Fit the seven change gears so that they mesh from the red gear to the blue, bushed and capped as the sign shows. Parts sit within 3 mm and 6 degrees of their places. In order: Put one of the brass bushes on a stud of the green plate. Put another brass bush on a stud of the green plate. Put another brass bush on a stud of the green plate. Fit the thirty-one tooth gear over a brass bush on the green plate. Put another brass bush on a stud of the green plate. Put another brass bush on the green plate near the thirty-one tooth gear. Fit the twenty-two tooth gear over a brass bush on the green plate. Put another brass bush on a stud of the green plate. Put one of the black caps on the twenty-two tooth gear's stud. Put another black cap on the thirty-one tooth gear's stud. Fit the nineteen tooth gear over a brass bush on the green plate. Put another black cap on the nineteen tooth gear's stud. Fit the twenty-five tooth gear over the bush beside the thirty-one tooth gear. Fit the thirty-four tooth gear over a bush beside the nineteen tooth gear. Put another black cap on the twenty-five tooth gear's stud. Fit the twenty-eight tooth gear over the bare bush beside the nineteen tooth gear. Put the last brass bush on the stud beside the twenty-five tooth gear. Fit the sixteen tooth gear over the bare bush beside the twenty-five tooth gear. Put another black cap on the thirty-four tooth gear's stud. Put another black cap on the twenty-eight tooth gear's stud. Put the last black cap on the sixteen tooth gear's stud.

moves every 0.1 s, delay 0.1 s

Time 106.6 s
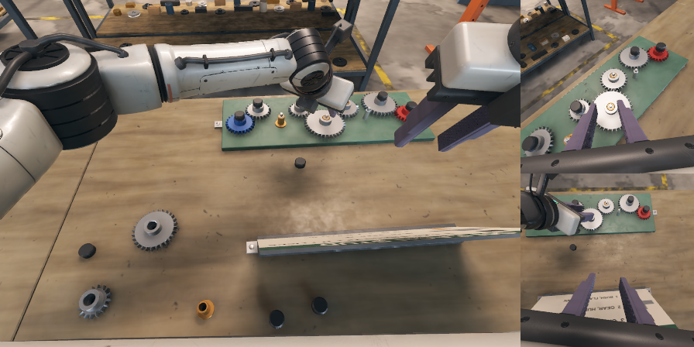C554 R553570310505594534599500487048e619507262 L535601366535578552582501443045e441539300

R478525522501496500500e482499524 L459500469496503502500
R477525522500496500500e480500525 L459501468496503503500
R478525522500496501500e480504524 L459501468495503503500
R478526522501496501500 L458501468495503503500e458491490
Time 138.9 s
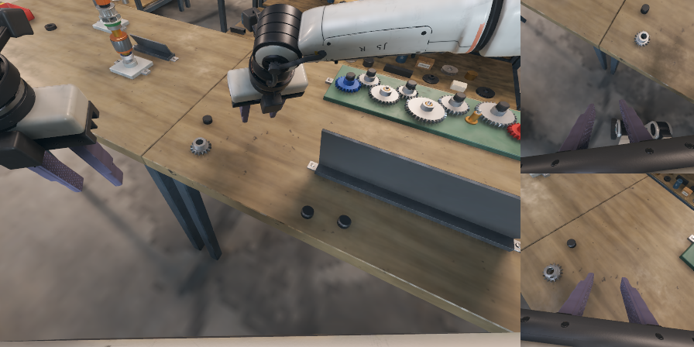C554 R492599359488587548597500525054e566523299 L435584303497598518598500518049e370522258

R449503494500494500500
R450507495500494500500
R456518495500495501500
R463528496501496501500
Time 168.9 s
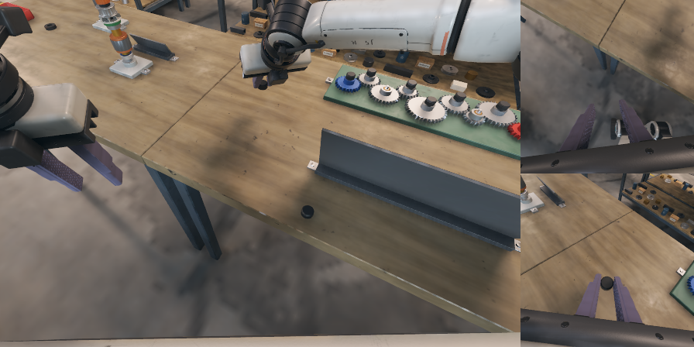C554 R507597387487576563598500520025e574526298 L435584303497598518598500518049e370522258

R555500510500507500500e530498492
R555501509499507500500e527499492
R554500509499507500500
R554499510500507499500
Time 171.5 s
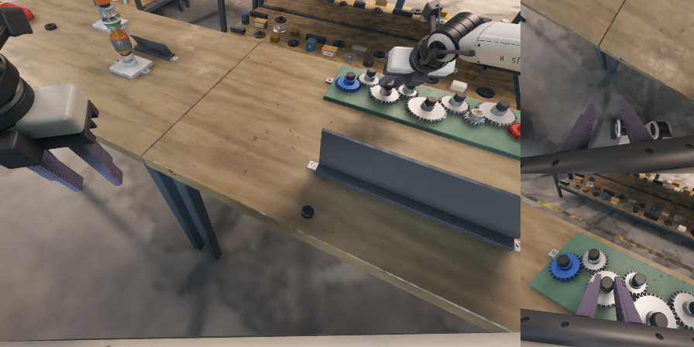C554 R590608400509577564599500486025e601534288 L435584303497598518598500518049e370522258

hold
R500500500
hold
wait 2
R501492502
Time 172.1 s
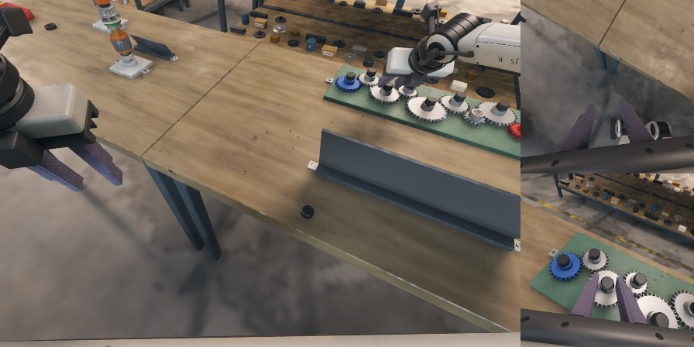C554 R590608400509577564599500486034e601534288 L435584303497598518598500518049e370522258

R501485504500500500474
R500489503
R500497501
hold
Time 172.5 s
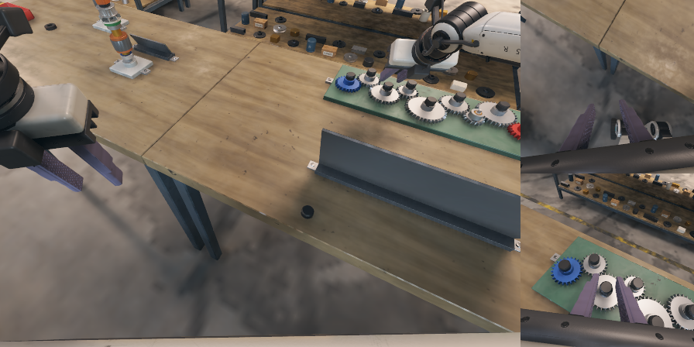C554 R590603402509576564599500486034e601533288 L435584303497598518598500518049e370522258

hold
hold
R500502500
R500510500
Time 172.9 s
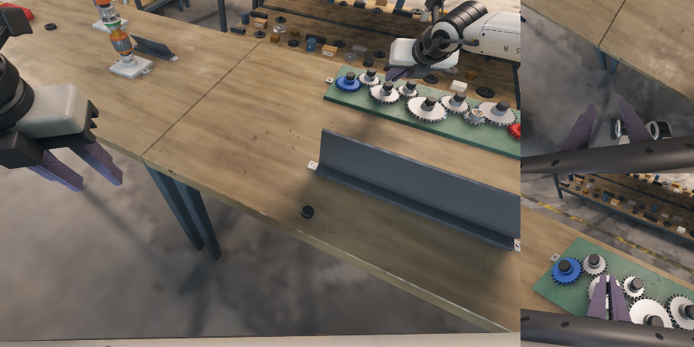C554 R590603402509576564599500486006e601533288 L435584303497598518598500518049e370522258

R500517500
R500521500
R500529499
R500530499
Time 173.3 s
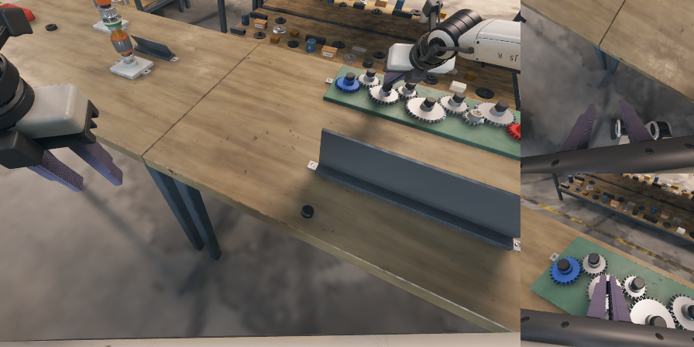C554 R590606403509575566599500486006e601535289 L435584303497598518598500518049e370523259

R501527499496500500500
R501514499
R500497499
R499483498
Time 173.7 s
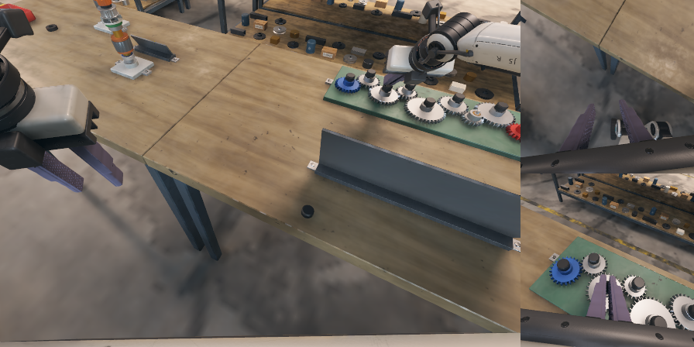C554 R590605402509576565599500486006e601534288 L435584303497598518598500518049e370523258

R496468495499500501536
R491459487e510474491
R486457480499499500500
R482459474498498500500
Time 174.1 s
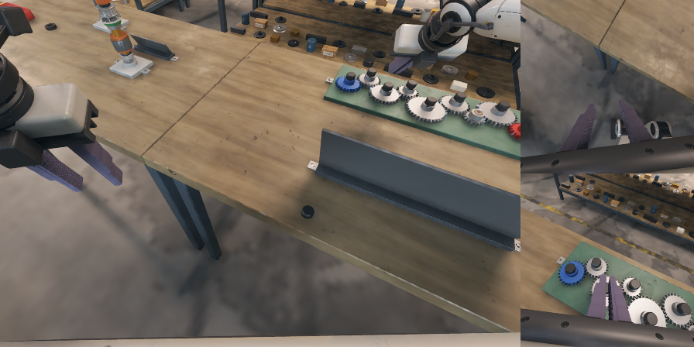C554 R587591398509577563599500486020e605524284 L435584303497598518598500518049e370522258

R480461470
R478462468498499500500
R477466466497498500500
R474475463497498500500
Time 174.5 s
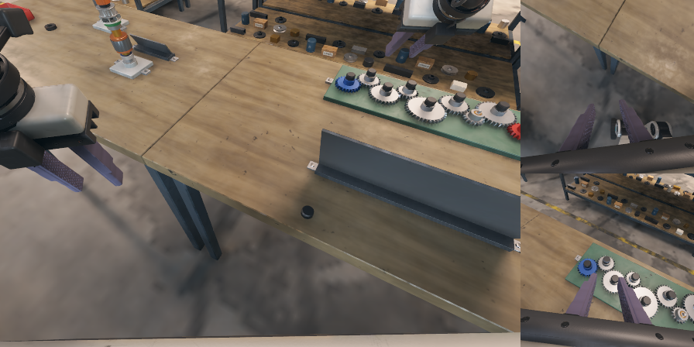C554 R578574384507578562599500489042e611515277 L435584303497598518598500518049e370522258

R471485459497498501500e507486487
R469493456497498501500
R469498455497498500500
R469500455497498500500
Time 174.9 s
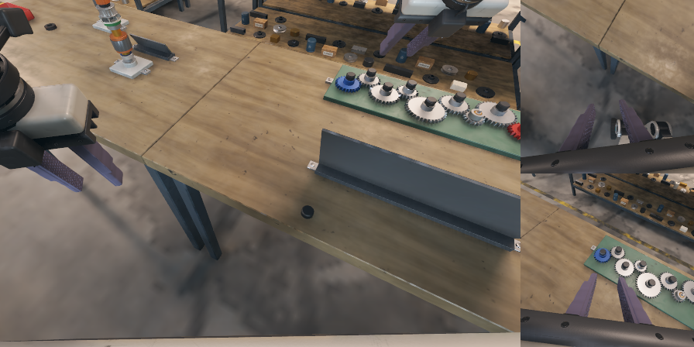C554 R565568366505580559600500492042e614510271 L435584303497598518598500518049e370522258

R469501455497498500500
R469501455497497500500e498490497
R468501455496497501500e495488499
R468501455496498501500e492489502
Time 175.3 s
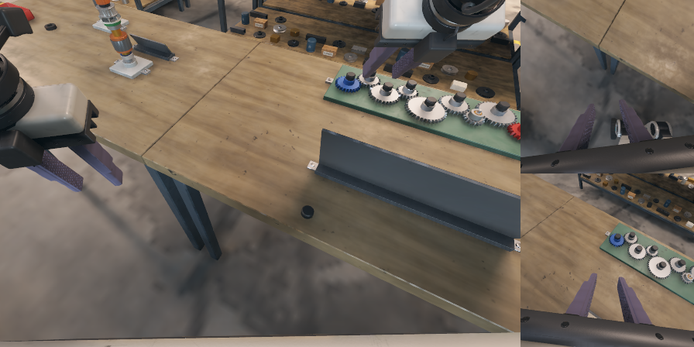C554 R551568347503582557600500496042e613507270 L435584303497598518598500518049e370522258

R468501455497498500500e489489504
R468501455497498500500e486487506
R469501456497498500500e483485507
R469501456497497500500e480484508
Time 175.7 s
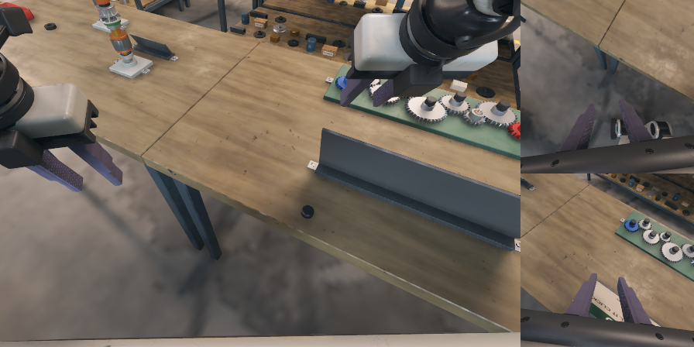C554 R537568327501584554600500499042e607500272 L435584303497598518598500518049e370522258

R470504457497497500500e477485510
R476514466497498500500e478491513
R484528477e480501516
R492542488e484512519
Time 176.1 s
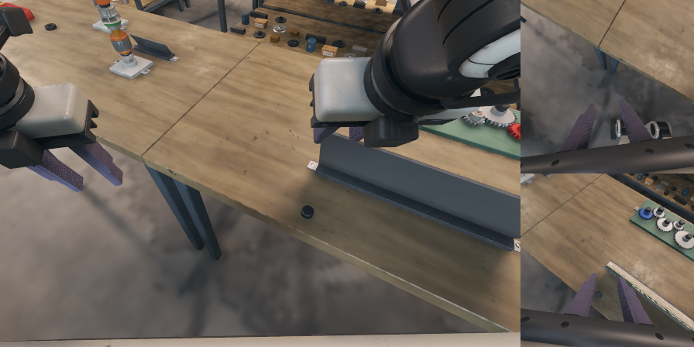C554 R526571311500586551600499502042e600496276 L435584303497598518598500518049e370522258

R497550496e488521521
R499553500e489527522
R500553500e489530521
R500552500e489531519
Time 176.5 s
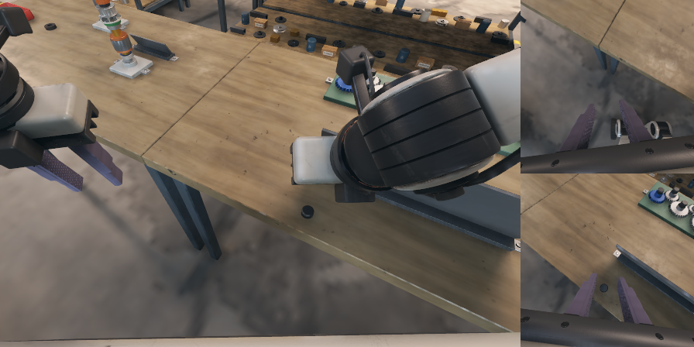C554 R524594308500587550600499502042e591508288 L435584303497598518598500518049e370522258

R500549500e489533517
R500538500e492527512
R500525500e495517507
R500512500
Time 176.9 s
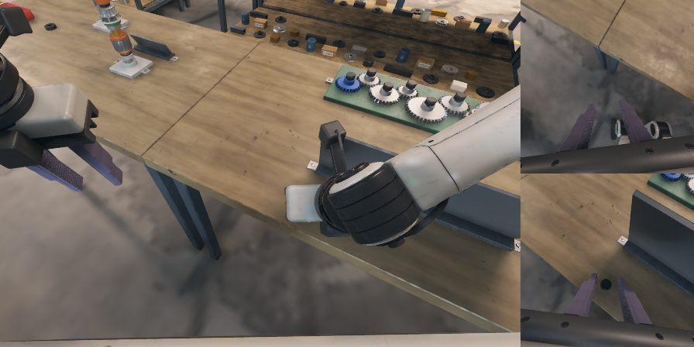C554 R524614308499587550600500502042e587520293 L435584303497598518598500518049e370522258

hold
hold
hold
R500504499499499500500
R500509499
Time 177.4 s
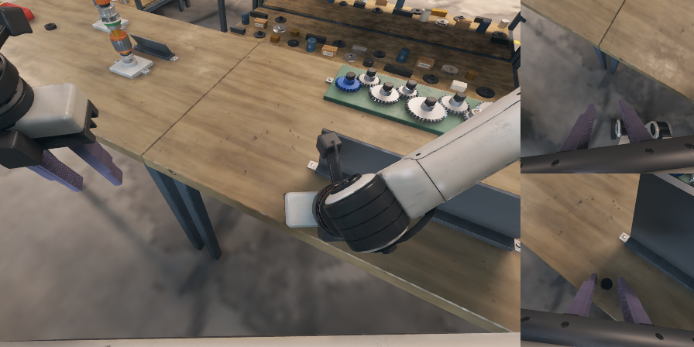C554 R523615308499586550600500502042e587520294 L435584303497598518598500518049e370522258

R501509500
R500507500
hold
hold
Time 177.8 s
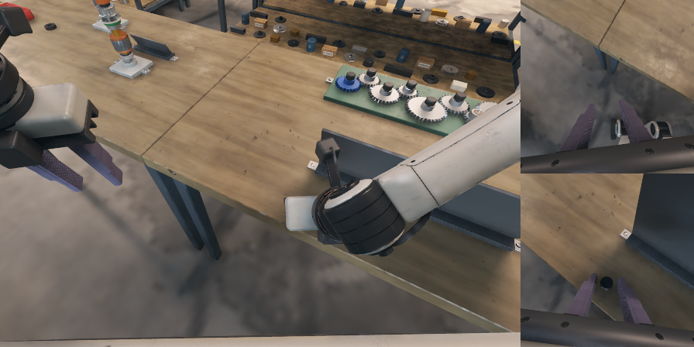C554 R524619308499587549600500503042e587523294 L435584303497598518598500518049e370522258

hold
R500500500500500501460
R500500500500500501460
R500500500500500500460
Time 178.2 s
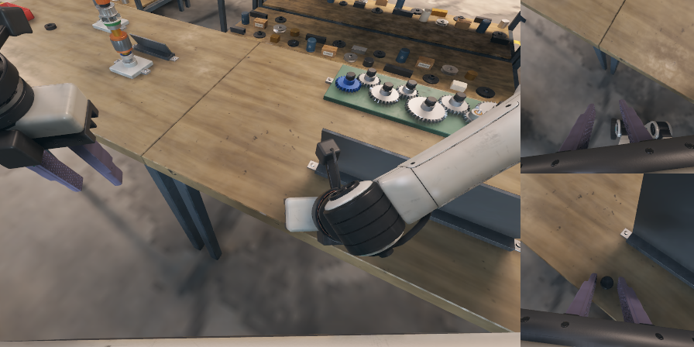C554 R524619308498587549600500503042e587523294 L435584303497598518598500518049e370522258

hold
R500500500500500500474
R500500500
R500493500
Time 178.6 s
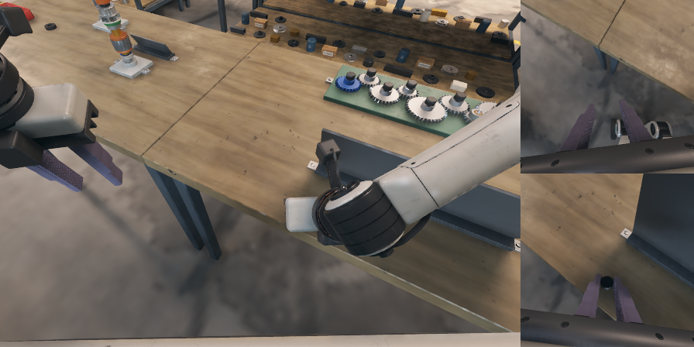C554 R524619308498587549600500503025e587523294 L435584303497598518598500518049e370522258

R500479500
R500465500e506472491
R500454500e508465486
R500449500e511464482
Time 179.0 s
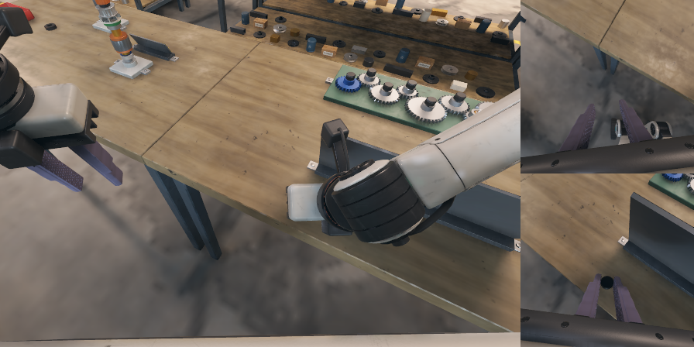C554 R524608308498587550600500503025e589517292 L435584303497598518598500518049e370522258

R500448500e512467480
R500447500e512470479
R501447501e512473477
R506450506
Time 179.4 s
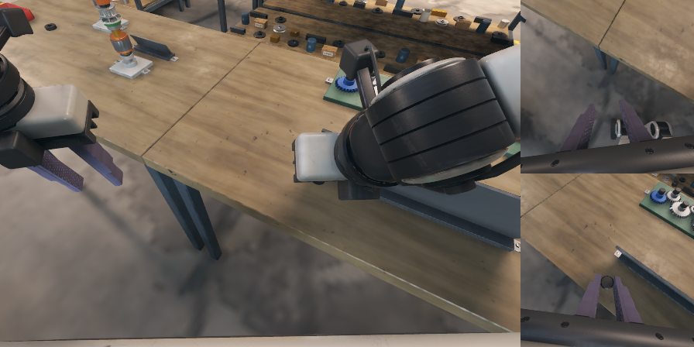C554 R524581308498587550600500503025e596499280 L435584303497598518598500518049e370522258

R513454513500501500500
R522466522500503500500
R532482531500504499500
R538494536501504499500
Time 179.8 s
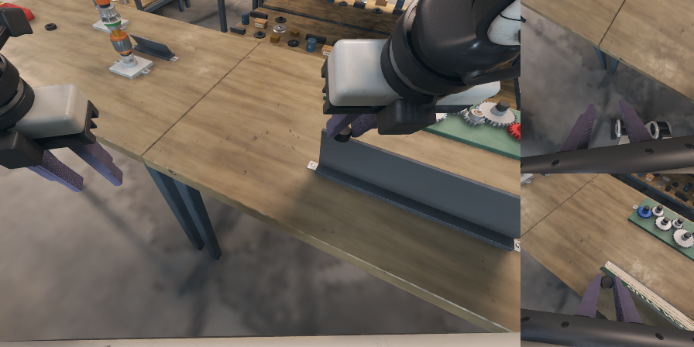C554 R531566315499587549600501501025e604497273 L435584303497598518598500518049e370522258

R540499536501504500500e524516485
R541500534501504500500e521514485
R542500533500504499500e518514488
R543501533500504499500e515514490
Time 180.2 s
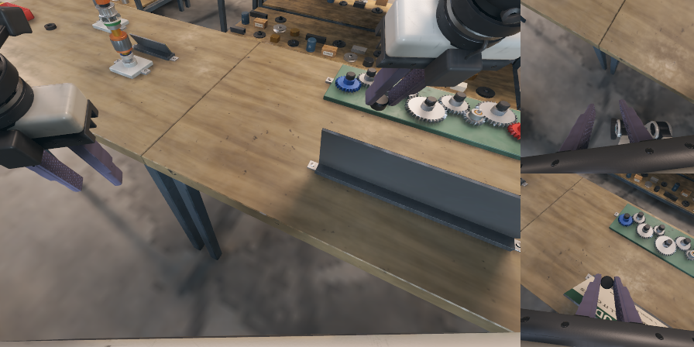C554 R549565331502587549600500495025e615504266 L435584303497598518598500518049e370522258

R543501532501504500500e513513490
R544500530501504500500e511512491
R545499529501504500500e509510492
R546500528501504499500
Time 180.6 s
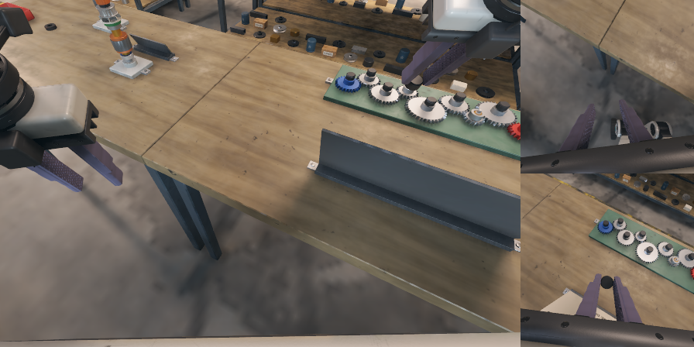C554 R572566346505587549599501488024e622511261 L435584303497598518598500518049e370522258

R546500526500504499500
R547499525500505500500
R547499524501505500500
R548501523501504499500
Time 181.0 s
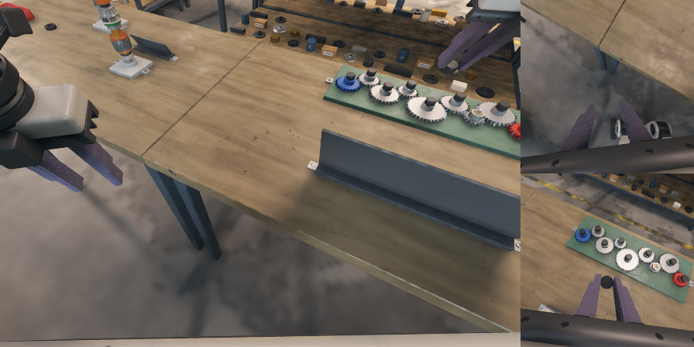C554 R593565357509587548598501481024e624515259 L435584303497598518598500518049e370522258

R548504522501504499500e500503501
R547510520501504500500e500503502
R544519518500504500500
R542528515500503499500
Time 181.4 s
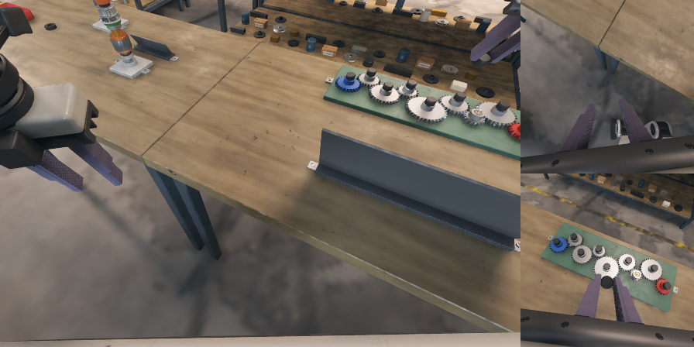C554 R614571366511587548597501476024e623517261 L435584303497598518598500518049e370522258

R538533513501503499500
R537536512501503500500
R536537511501503500500
R534539510501503499500
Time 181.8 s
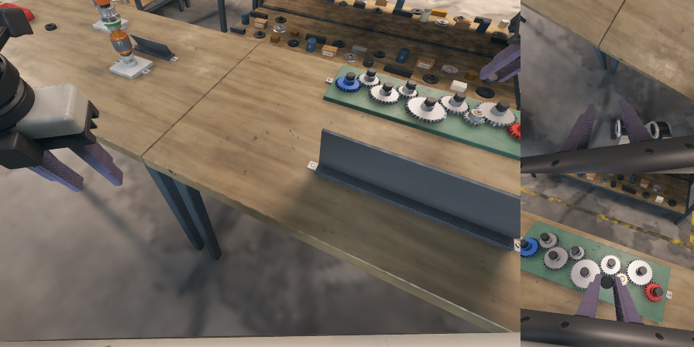C554 R631586371514587547596501472024e623524264 L435584303497598518598500518049e370522258

R531541509500503499500
R523537507
R513528504
R504517501501500500500
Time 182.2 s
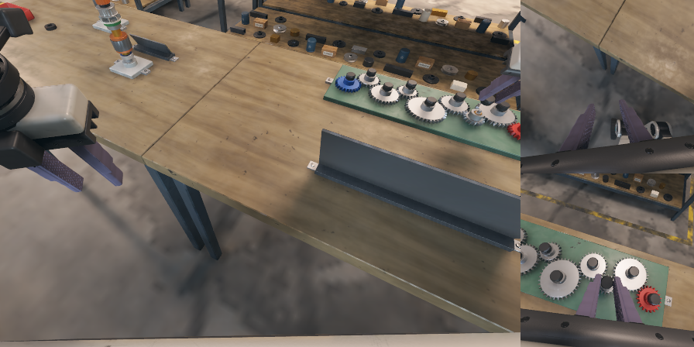C554 R642602374515587547595500469024e620531269 L435584303497598518598500518049e370522258

R500506500
R500501500
hold
hold
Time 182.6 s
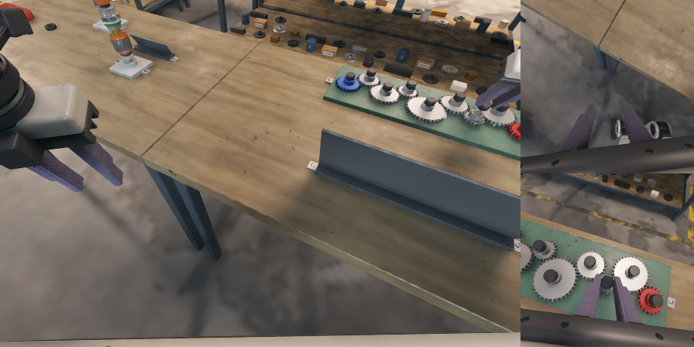C554 R642604374515587547595500469024e621532269 L435584303497598518598500518049e370522258

hold
R500500499496500501500
R499500499492500502500
R499500500491500503500
R499500499491500503500
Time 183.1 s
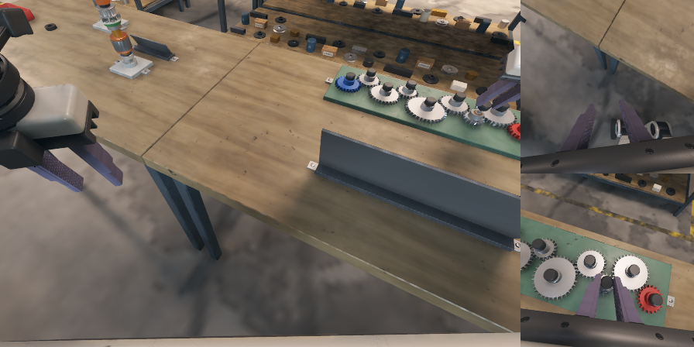C554 R642604374514590542595500469024e618532273 L435584303497598518598500518049e370522258

R499502499
R499504500
R501507500
R501508500500501500510
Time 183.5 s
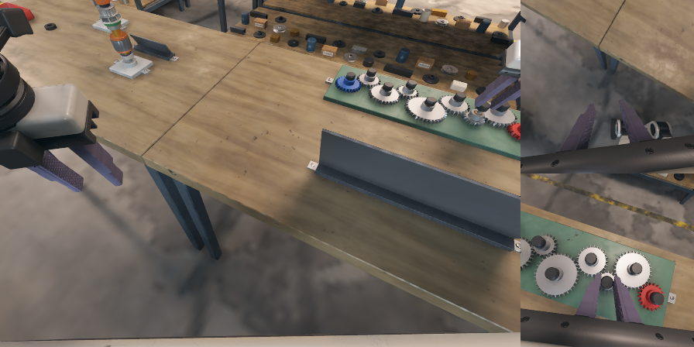C554 R641605374511593535595500469024e612534279 L435584303497598518598500518049e370522258

R500505500
hold
hold
hold
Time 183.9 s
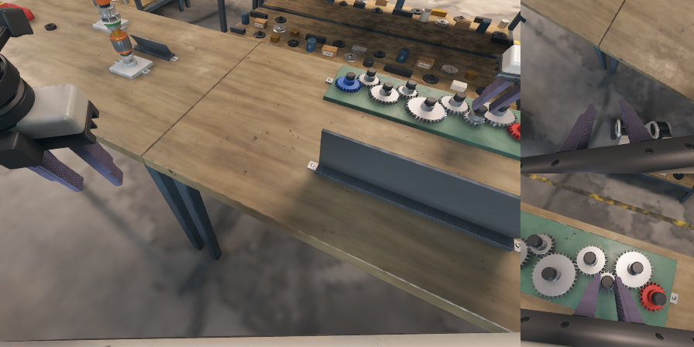C554 R641607374511593535595500468034e612534279 L435584303497598518598500518049e370522258

hold
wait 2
R501495504
R503491508500500500474
R501494506
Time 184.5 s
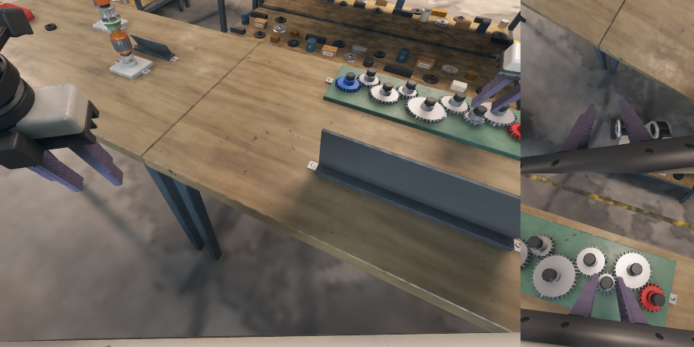C554 R642605375511593535595500468034e611534280 L435584303497598518598500518049e370522258

hold
hold
hold
hold
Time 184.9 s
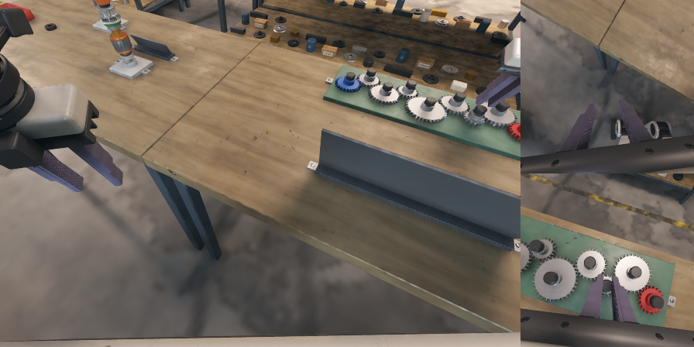C554 R642605376511593535595500468007e608535282 L435584303497598518598500518049e370522258

R500501500
R500509500
R500517500
R500520500
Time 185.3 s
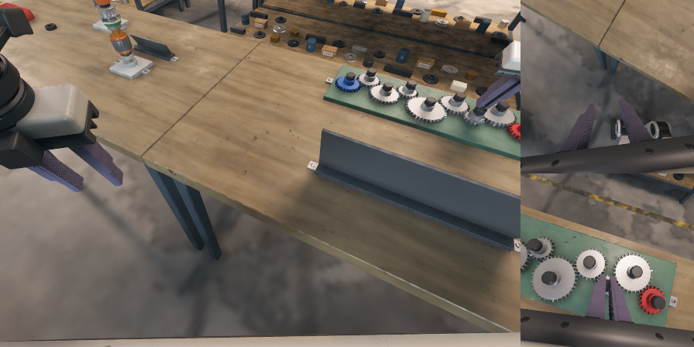C554 R642606376512593535595500468007e609536283 L435584303497598518598500518049e370522258

R500528500
R500529500498499500500
R500526500
R500513500
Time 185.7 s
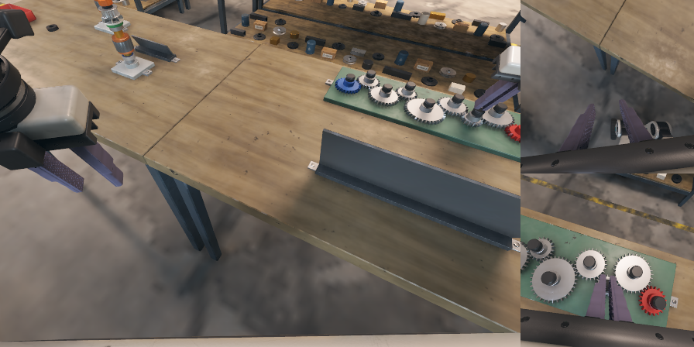C554 R643607377512592537595500468007e609537284 L435584303497598518598499518049e371523259

R500498500
R500489499
R501483496500501500540
R502483485498502501540
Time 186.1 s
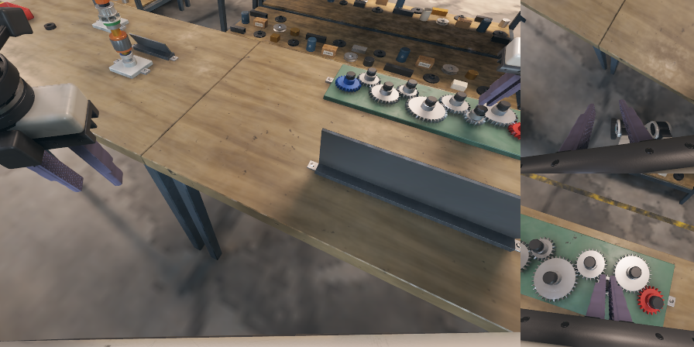C554 R642603375512593534595500469007e609534282 L435584303497598518598500518049e370522258

R504485474496504502540
R505484465495505502540e525480470
R505481459495506502540
R505481456494506503540
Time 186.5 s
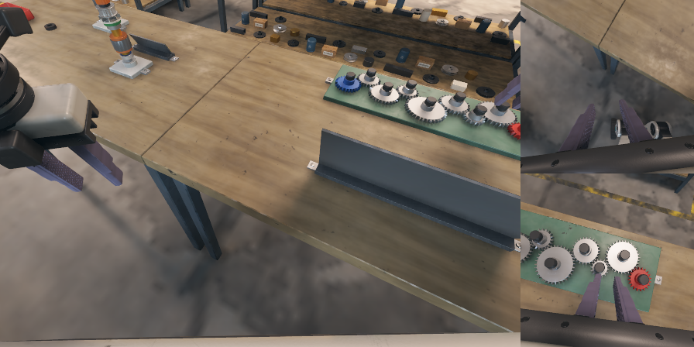C554 R644596363512595528593500463036e617527273 L435584303497598518598500518049e370522258

R506482456493506503524
R506482457494507503500
R506482459494506503500
R505486468495504502500
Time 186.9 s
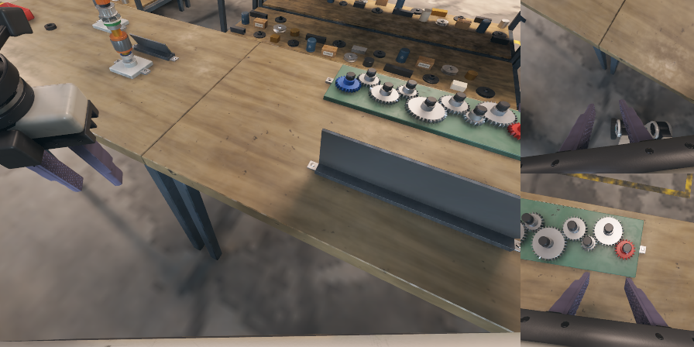C554 R647587341510598518588500453070e628523255 L435584303497598518598500518049e370522258

R503491480497503502500
R501495491498502501500
R500498497
hold
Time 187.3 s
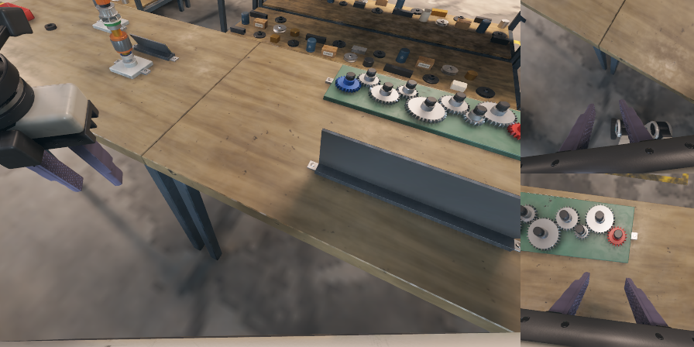C554 R647584336509598515587500450070e630523251 L435584303497598518598500518049e370522258

hold
hold
hold
hold
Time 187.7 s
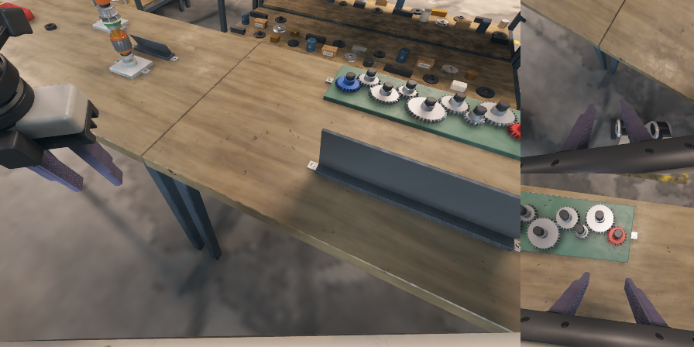C554 R647584336509598515587500450070e629523252 L435584303497598518598500518049e370522258

hold
hold
hold
hold
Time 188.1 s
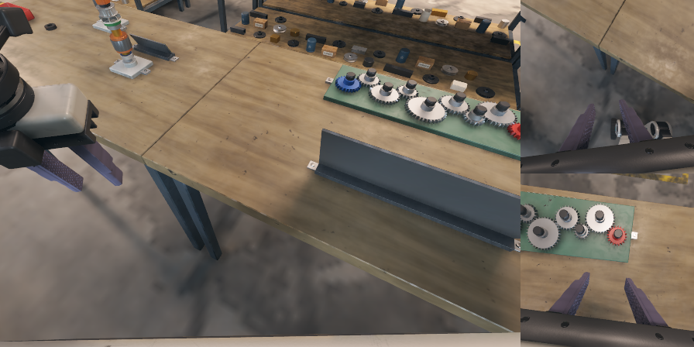C554 R647584336509598515587500450070e629523252 L435584303497598518598500518049e370522258

done
